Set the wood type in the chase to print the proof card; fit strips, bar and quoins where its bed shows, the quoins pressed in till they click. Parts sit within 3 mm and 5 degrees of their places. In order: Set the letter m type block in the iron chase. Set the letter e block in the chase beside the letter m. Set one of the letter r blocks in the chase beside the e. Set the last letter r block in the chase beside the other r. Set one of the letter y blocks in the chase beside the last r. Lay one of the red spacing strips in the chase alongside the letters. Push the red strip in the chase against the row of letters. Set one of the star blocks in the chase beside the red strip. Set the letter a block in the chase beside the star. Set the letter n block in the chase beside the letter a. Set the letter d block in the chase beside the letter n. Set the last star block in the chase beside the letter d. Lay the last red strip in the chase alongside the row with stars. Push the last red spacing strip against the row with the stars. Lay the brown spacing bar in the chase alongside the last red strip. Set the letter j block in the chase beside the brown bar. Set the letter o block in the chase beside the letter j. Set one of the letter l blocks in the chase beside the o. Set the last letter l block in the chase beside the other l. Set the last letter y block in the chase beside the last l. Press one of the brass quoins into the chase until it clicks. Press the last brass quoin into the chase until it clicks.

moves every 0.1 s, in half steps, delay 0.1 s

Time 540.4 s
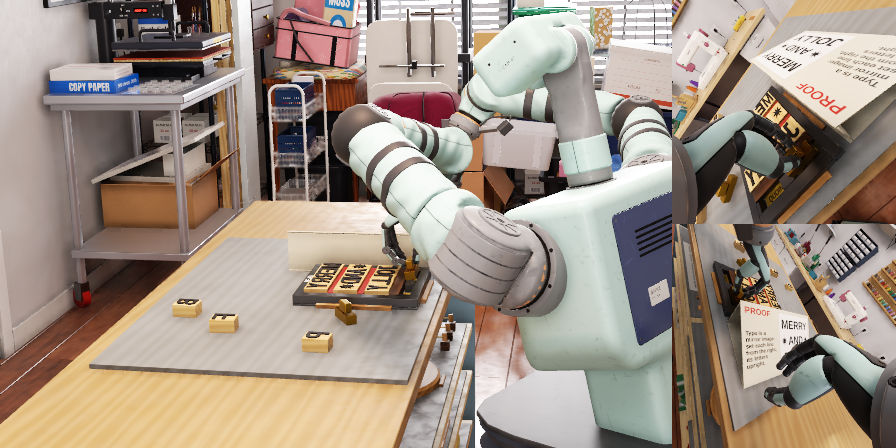C514 R551619762500600500407500464027t513519604i517559605m503559605e635584740 L530635710511599494596488474006t514472604i518452605m503453604e513567644

L507508494504500519500
L504502495502500511500i503512496
hold
hold
Lt502477490i499515493
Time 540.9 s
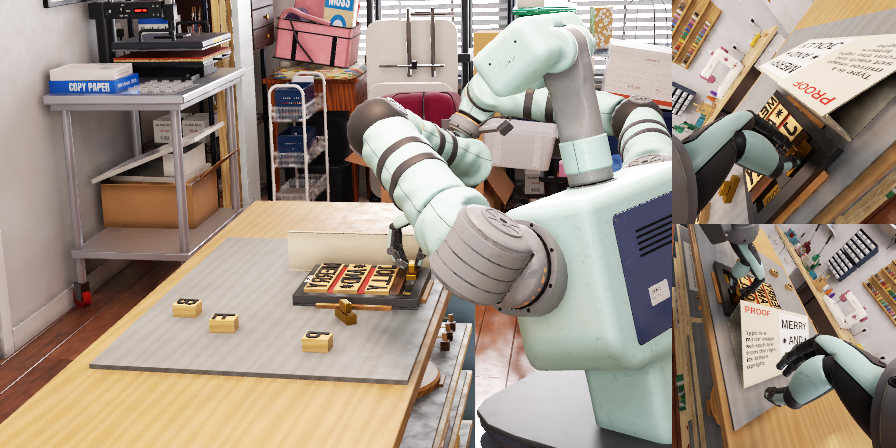C514 R550619763500600500407500464027t513519604i517559605m503559605e635584740 L531637710501600495597498474006t515471604i518452605m503453605e516566645

Lt501474488i498517492m501510495
L501500496t503465480i499523488m501513492
L501506496t504464479e494516504
L501510496t504463479i498524487
L501512498t503463478m496512494
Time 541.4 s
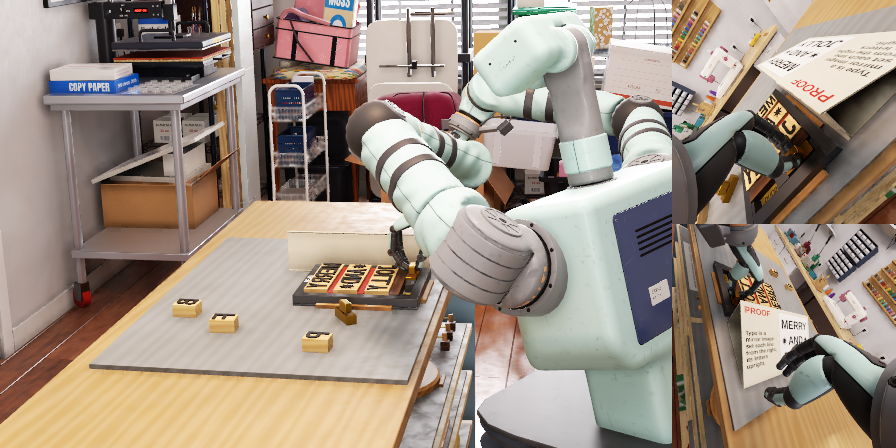C514 R550619762500600500407500464027t513519604i517559605m503559605e635584740 L531638710501600496597498474005t515472604i518454605m508453604e516568646

L501516498
L499522497
L500526496
L500528496
L500528496
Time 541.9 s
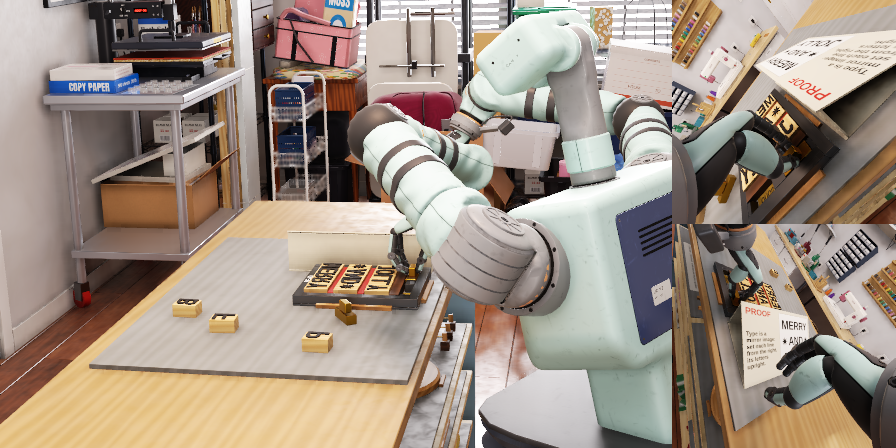C514 R551619762500600500407500464027t513519604i517559605m503559605e635584740 L531639710501600496597498474005t513471604i518453605m502453604e516569646

hold
L500516496
L500506496
L500500496
L500494496
L500492496
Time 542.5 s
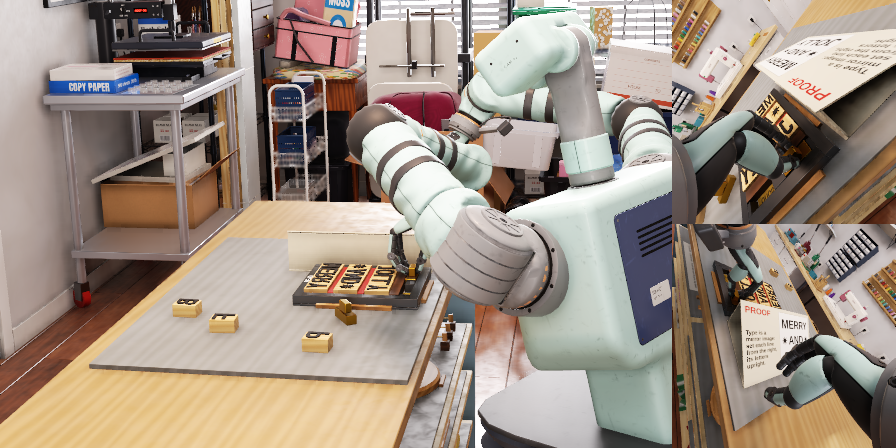C514 R550619763500600500407500464027t513519604i517559605m503559605e635584740 L531639710501600495597498474005t513472604i518454605m502453604e516568646

hold
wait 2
L500496496t504468484i499519490m502510495
Lt501487496i499508497m501504498
Lt500501500i500499500m500499500
Lt500501500i501499500
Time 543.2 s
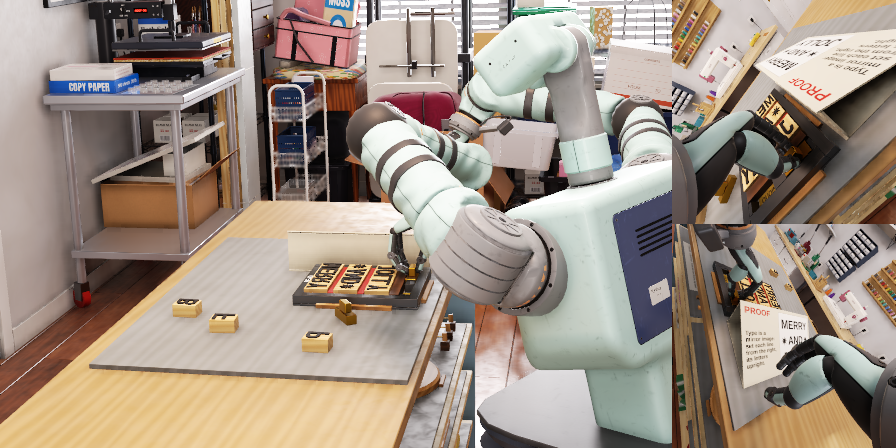C514 R551619763500600500407500464027t513519604i517559605m503559605e635584740 L531639710501600495597498474007t513473605i517453605m502453604e516568646

R498498493 L498488495t500501500i501498500m499498500
R495498485 L493472495500502500500t500501500i500498500m499498500
R485496466 L474442494502512501500t500504499i500495500m500495500
R472496446 L448420490502524501500t500508499i500490500m501490500
R457496419 L413420487501538498500t500512499i500485500m501485500
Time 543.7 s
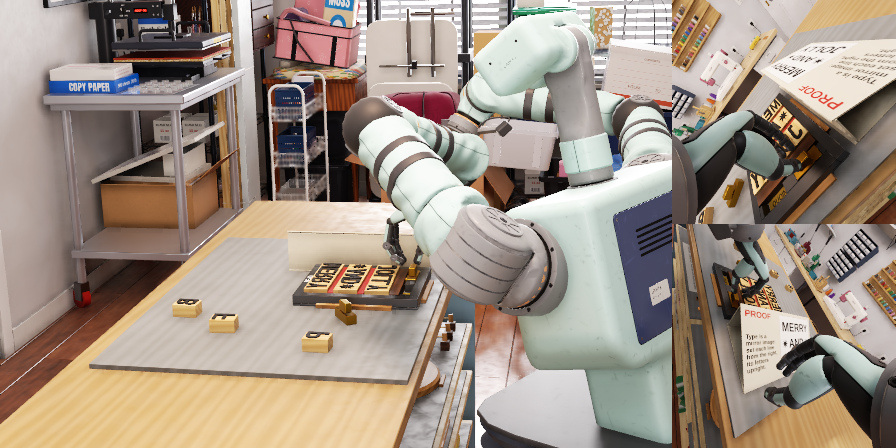C514 R548619758500600500407500464027t513519604i517559605m503559605e635583740 L527630710500600496595498468016t513477604i518448605m501448604e510562640

R446496395 L385436485501550498500t500515500i500482500m501482501
R439498382e464492503 L371464484503556499500t500512500i500486500
R436500377e452490503 L367486485504558501500m501492500
R437506375e435496502 L367496485504558501500t500503500
R437512375e423496500 L367498483502560501500
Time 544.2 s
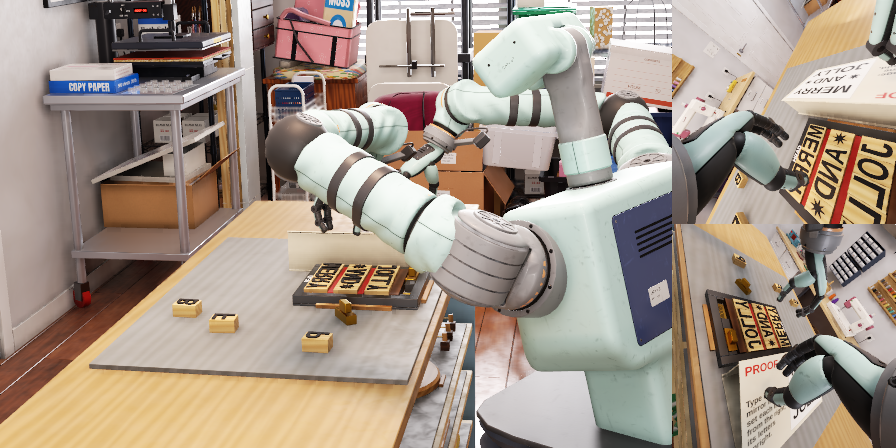C514 R532619728501600501407501464027t513519604i517559605m503559605e624581740 L494619706500600498568498427052t513493604i518428605m503429605e481573617

R437520375 L367498483502560501500
R435528374499502502500 L369500483503558499500
R435532374 L385498485503552499500
R437536375 L408498488502542501500
R441534381 L443498493503526503500
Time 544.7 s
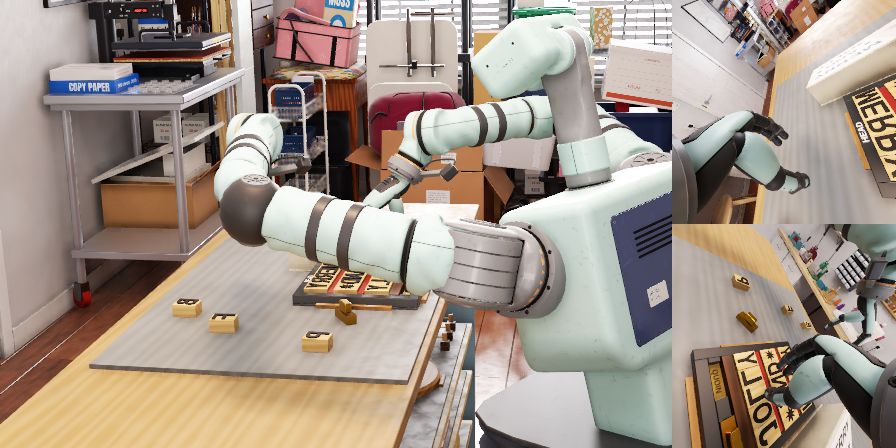C514 R515627694500600501406501465027t513519604i517559605m503559605e598581736 L460619702501600499523499403053t513494604i518428605m503428605e473587608

R446530391 L476498495501514503500
R457522412 L494496498
R469516436
R482508463
R494502483 L504498500
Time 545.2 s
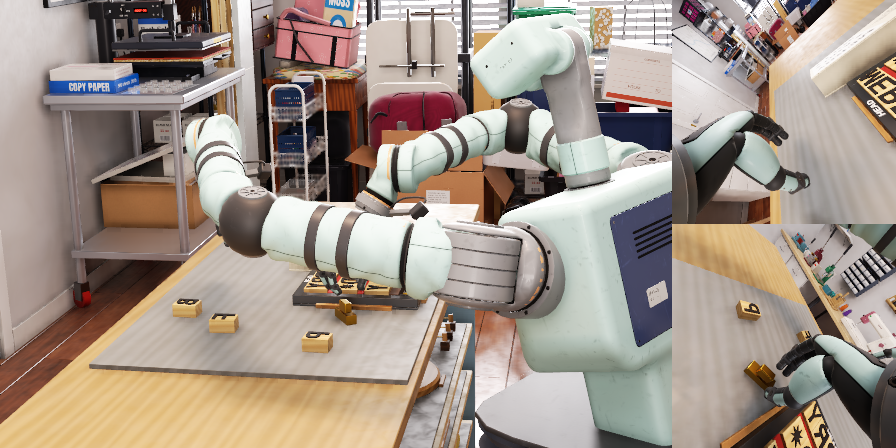C514 R502634670500600501407500464027t513519604i517559605m503559605e579582727 L454619702500600500513500401053t513494604i518428605m503428605e473589609

R500500496
hold
R502498501
hold
hold
hold
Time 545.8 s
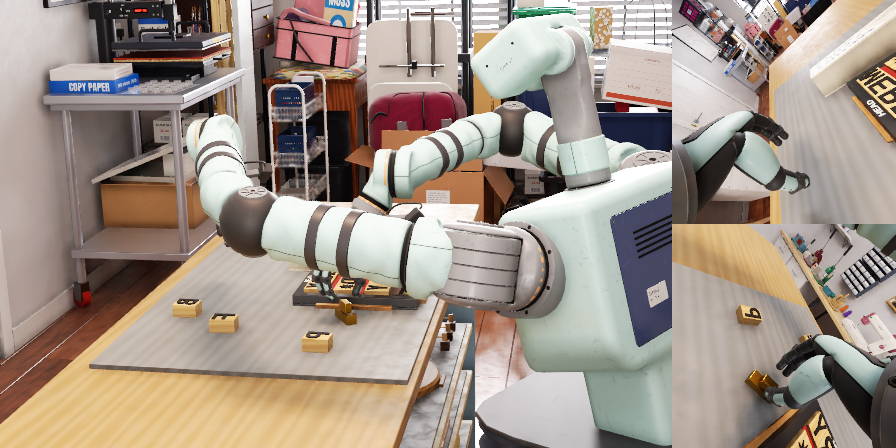C514 R502635668500600500407500464027t513519604i517559605m503559605e578583726 L454619702500600500513500401053t513494604i518428605m503428605e473589609

L504496500
L506496502
hold
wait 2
R503510499t500504500i500496500m500495500
R503522499
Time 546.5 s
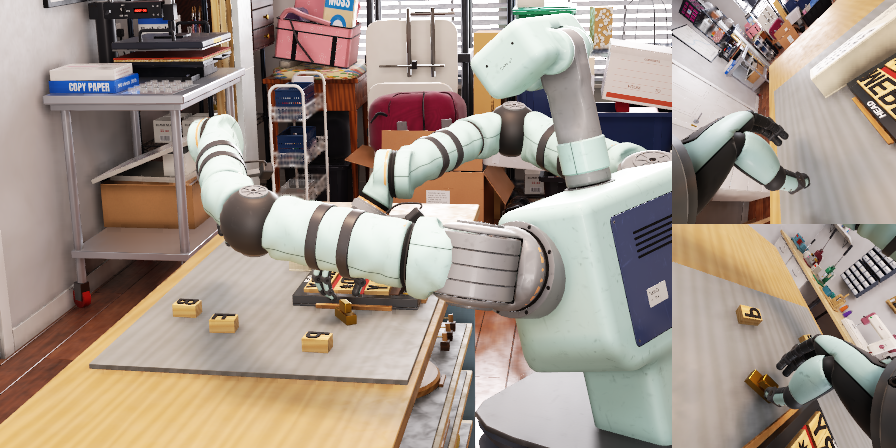C514 R502635669500600500407500465027t513520604i517559605m503559605e578583726 L454619702500600500513500401053t513494604i518428605m503428605e473589609

R503520499t500504500i500496500m500495500
R503512499t500504500i500496500m500495500
Ri500496500m500495500
Rt500504500i500496500m500495500
Rt500504500i500496500m500495500
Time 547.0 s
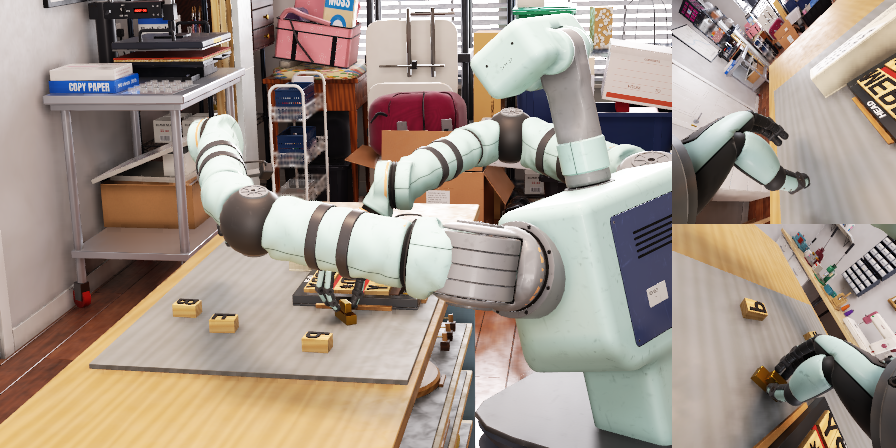C514 R502639668500600500407500464014t513525604i517553605m503551605e578585726 L454619702500600500513500401053t513494604i518428605m503428605e473589609

R503498499t500504500i500496500m500495500
Rt500499500i500496500m500499500
Ri500495500m500500499
Rt500506498i500498499m500497498
R504496501t501517495i500493497m501494498
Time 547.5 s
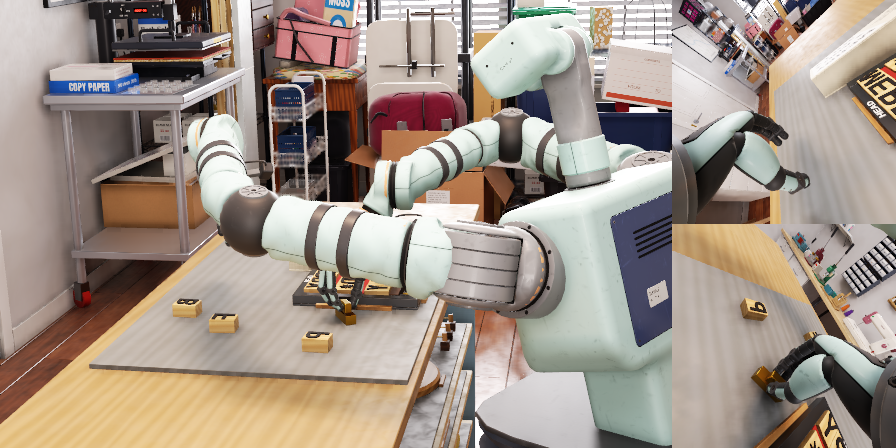C514 R502639668500600500407500464010t513525605i517548606m503548605e578585726 L454619702500600500513500401053t513494604i518428605m503428605e473589609

R507484503501504498500t502525491i499489495m501491497
R517466511501510496500t502525490i499486494m501491496e513466501
R544450536506528490500i499485493m500490495
R571442560509548482500t502523490
R586464572511558478500m500490495 L505496498
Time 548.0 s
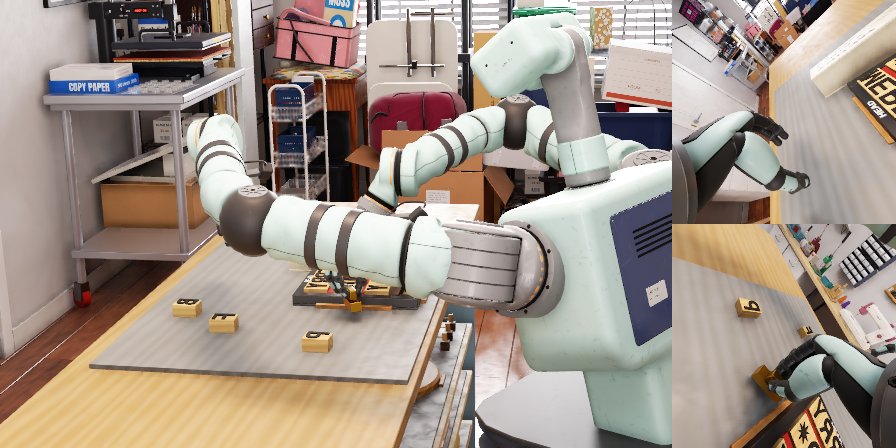C514 R508632674506600503402506480006t513529604i516548605m503547606e585573728 L454619702500600500513500401053t513494604i518428605m503428605e473588609

R586492576509560478500
R568510563505548481500
R546516542503532486500
R524512520501516492500
R510502506501506496500
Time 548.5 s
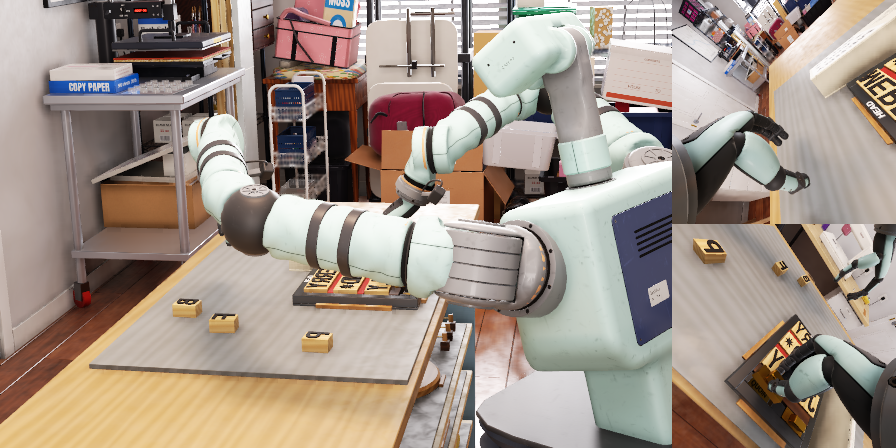C514 R526632690522597502405522522006t514529604i516548605m503547605e596565730 L454619702500600500513500401053t513494604i518428605m503428605e473588609

hold
hold
hold
hold
R498504499499484491500t500523490
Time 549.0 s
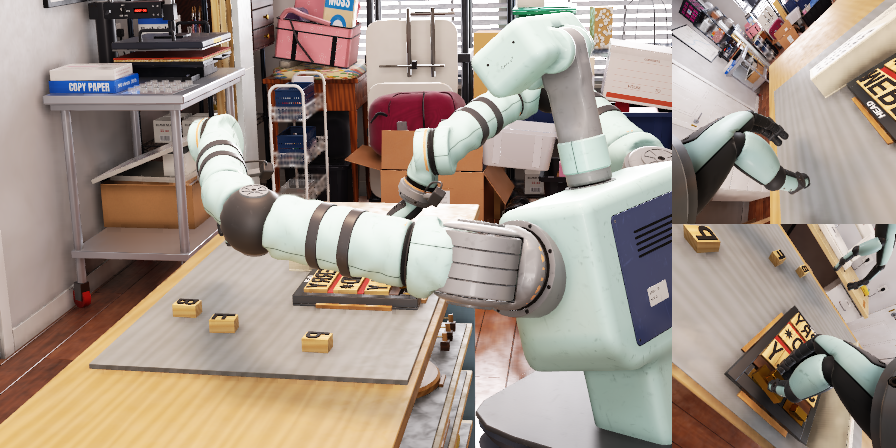C514 R527632691523597502405522523006t514529604i516548605m503547605e596565730 L454619702500600500513500401053t513494604i518428605m503428605e473588609

R496512499498472484500
R496510499496482488500
R499504497498494493500
R499500497498498499500
R499498497495500502500
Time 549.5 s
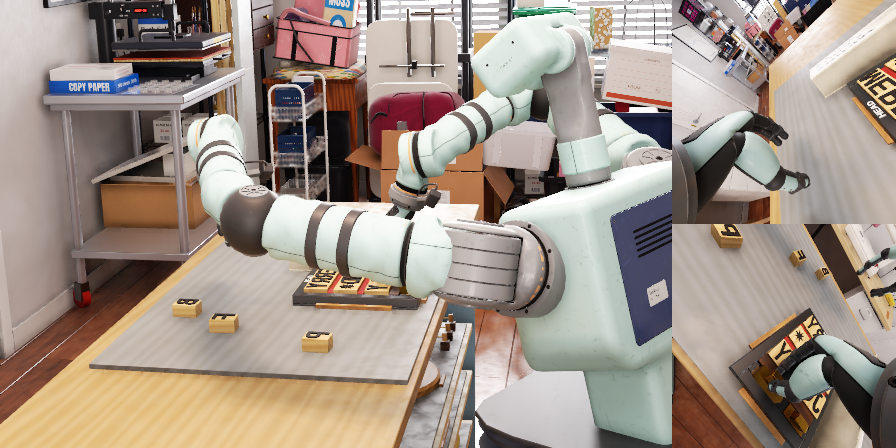C514 R526635691532595503405531509006t513529604i516548605m503547605e593568730 L454619702500600500513500401053t513494604i518428605m503428605e473588609

R502498501490500503500
R503500503488500504500
R503498503494500515500
R504496501501500526500
R507498498504500529500
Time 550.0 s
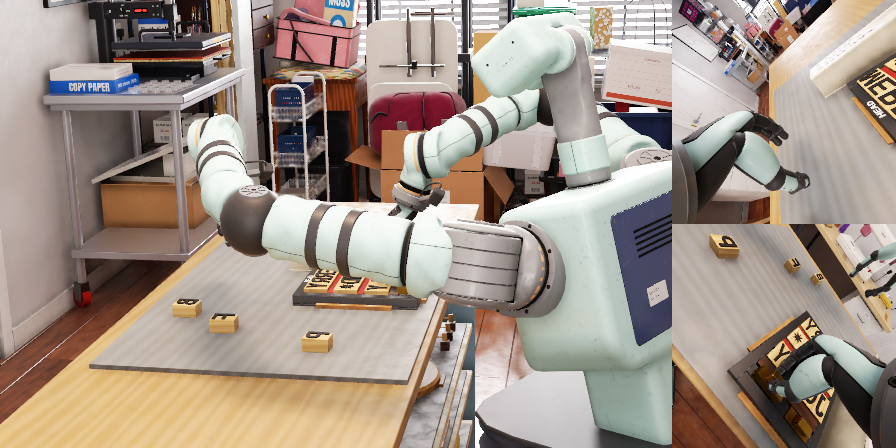C514 R525635691521598498403521507006t513529604i516548605m503547605e598572734 L454619702500600500513500401053t513494604i518428605m503428605e473588609

R512502496506500528500
R512504496506500524500
R510506497504500517500
R505504498503500510500t499522490m501490495
hold
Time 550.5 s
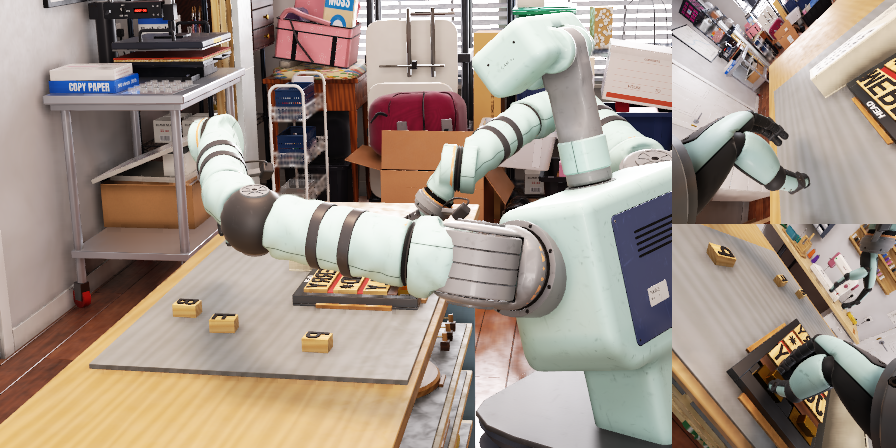C514 R527637691502600502400501508006t513529604i516548605m503547605e604575736 L454619702500600500513500401053t513494604i518428605m503428605e473588609

hold
hold
R503500499t502532483i501479489m501487492
R503506499t503535481i500477488m502485492
R503510499t503536480i500476487
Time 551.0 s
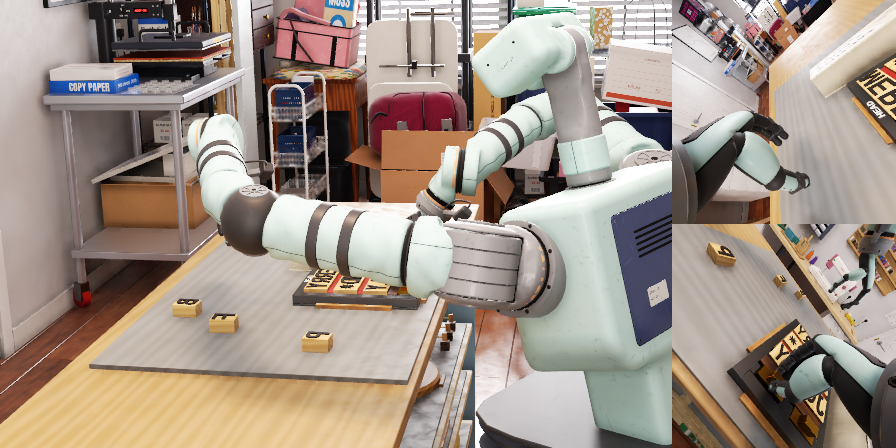C514 R527638691502600502400501508005t513529604i517548605m500546605e604576737 L454619702500600500513500401053t513494604i518428605m503428605e473588609

R502512501
R502518501t503537479i498478488m504487493
R502524501
R502526501t505538478i498478488
R502530501
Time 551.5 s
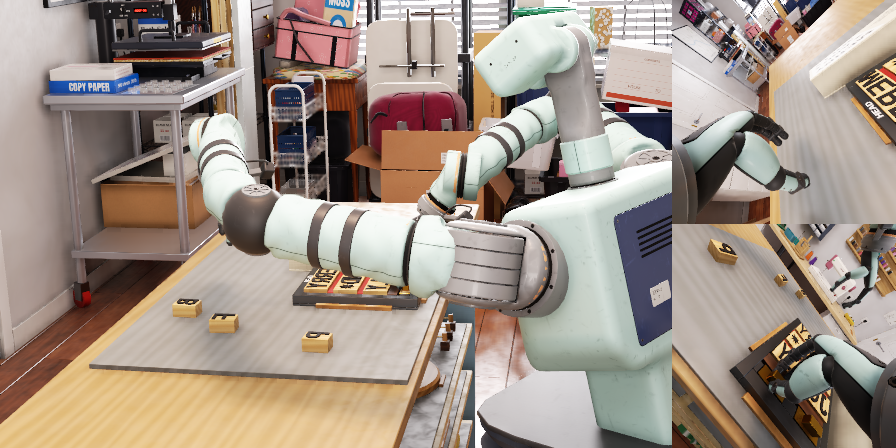C514 R527639691501600503400500508005t513528604i518546604m501545604e603577737 L455619702500600500513500401053t513494604i518428605m503428605e474589609

hold
hold
R502518501
R502510501
R502502501
R503496499
